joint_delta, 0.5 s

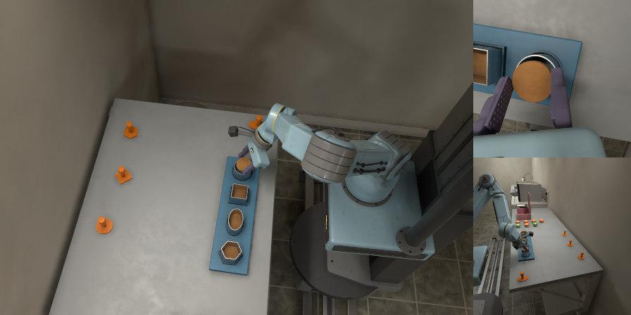R joints -47 47 -73 142 89 68 41, 469 -11 75, 49 15 -86, 30 -95 1, 47. Torso joints 467. Base. Camera 498 733 1276, -1 -52 -85, -99 -8 6

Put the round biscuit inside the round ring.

R506510510499512505493493
